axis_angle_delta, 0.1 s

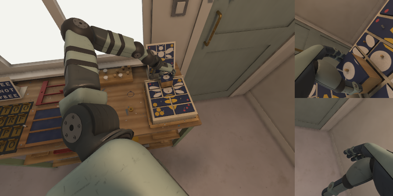R 429 -356 359, 0 0 -100, 100 0 0, 81, tips 13 -10 103, 18 89 104, 3 90 105, -11 90 102. L 522 335 148, 14 2 -99, -83 55 -10, 65, tips 13 -1 105, 19 -78 106, 5 -78 105, -8 -36 47. Base. Head 47 58. Camera 101 52 715, 36 38 -85, 73 -69 0

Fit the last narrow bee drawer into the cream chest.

right position: 0.0 0.0 0.0; rotation: 0.80 -0.60 0.00 0.1
left position: -0.2 -0.1 -0.4; rotation: -0.66 -0.75 0.05 0.1; gripper: 5.0; thumb: 0.1 -2.8 -0.2; index: -0.1 1.5 0.0; middle: 0.0 1.5 -0.2; ring: -0.1 0.0 0.0
base: 0.0 0.0 0.0
head: -0.1 0.0
